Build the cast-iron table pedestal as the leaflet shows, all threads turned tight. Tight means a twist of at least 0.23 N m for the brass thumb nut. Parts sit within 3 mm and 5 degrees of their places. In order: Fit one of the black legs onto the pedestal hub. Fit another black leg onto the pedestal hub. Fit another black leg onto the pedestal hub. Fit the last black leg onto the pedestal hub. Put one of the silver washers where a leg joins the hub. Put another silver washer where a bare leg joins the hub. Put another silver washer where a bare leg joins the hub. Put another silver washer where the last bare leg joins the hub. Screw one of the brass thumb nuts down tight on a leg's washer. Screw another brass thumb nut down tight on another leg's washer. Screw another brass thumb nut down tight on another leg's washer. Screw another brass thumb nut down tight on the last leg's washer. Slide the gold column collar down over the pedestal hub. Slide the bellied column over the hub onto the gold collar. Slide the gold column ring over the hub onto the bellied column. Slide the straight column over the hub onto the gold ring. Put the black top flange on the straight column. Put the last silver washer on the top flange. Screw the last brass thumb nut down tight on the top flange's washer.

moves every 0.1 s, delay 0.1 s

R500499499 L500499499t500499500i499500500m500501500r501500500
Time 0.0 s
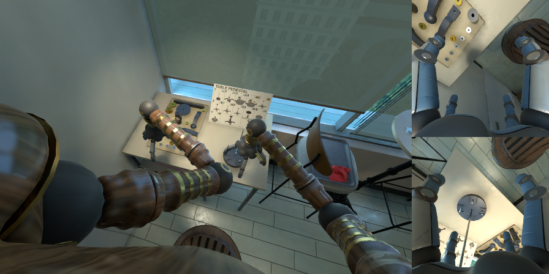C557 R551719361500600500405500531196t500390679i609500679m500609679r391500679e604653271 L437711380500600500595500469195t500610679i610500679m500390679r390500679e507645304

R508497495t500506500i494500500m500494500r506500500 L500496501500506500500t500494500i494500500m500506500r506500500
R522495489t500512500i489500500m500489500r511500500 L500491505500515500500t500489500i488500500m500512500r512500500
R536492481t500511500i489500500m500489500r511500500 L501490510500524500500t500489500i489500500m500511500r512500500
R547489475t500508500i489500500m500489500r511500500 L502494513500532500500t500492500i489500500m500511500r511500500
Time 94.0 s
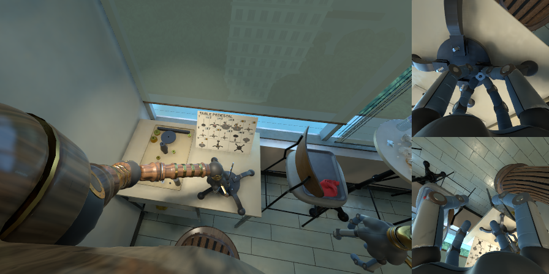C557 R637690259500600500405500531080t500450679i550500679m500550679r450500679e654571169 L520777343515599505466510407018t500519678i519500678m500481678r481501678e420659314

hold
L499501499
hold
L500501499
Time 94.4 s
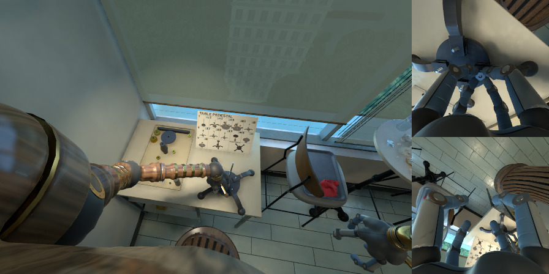C557 R637690259500600500405500531080t500450679i550500679m500550679r450500679e654571169 L520778343515599505466510407018t500519678i519500678m500481678r481501678e420659314

L500501500
L499501501
Lr508500496
L498500500
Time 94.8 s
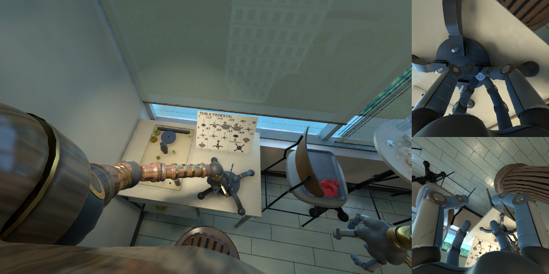C557 R637690259500600500405500531080t500450679i550500679m500550679r450500679e654571169 L520778343515599505466510407018t500519678i519500678m500481678r481501679e421660314

L497500500
L497501499
L498501498
L499503499
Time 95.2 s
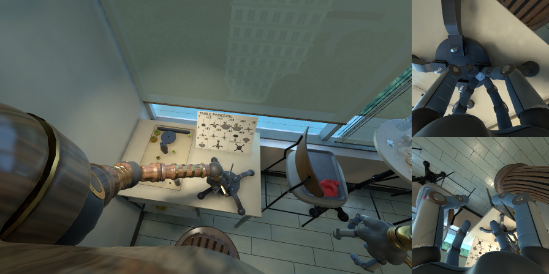C557 R637690259500600500405500531080t500450679i550500679m500550679r450500679e654571169 L519779343515599505466510407018t500519678i519500678m500481678r481501678e420660314

L499505499
L499504499
hold
hold
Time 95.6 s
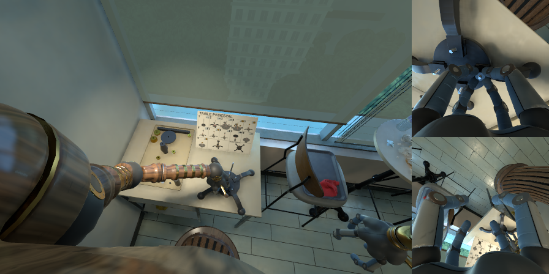C557 R637690260500600500405500531080t500450679i550500679m500550679r450500679e654571169 L520780343515599505466510407018t500519678i519500678m500481678r482501678e421660314

Lt500497498i496500498m499504498r504500498
Lt500501500i499500500m500501500r501500500
Li501500500m500499500r499500500
Lt500502500i501500500m500498500r498500500
Lt500502500i502500499m500498499r497500500
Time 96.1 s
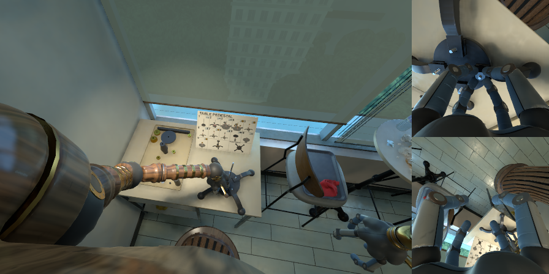C557 R637690260500600500405500531080t500450679i550500679m500550679r450500679e654571169 L520780343515599505466510407020t500520678i521500679m501480679r481501678e422660314

Lt500503500i502500499m500497499r496500500
Lt500506501i505500500m500495500r492500501
Lt500508502r491499502
Lt500508502r492499502
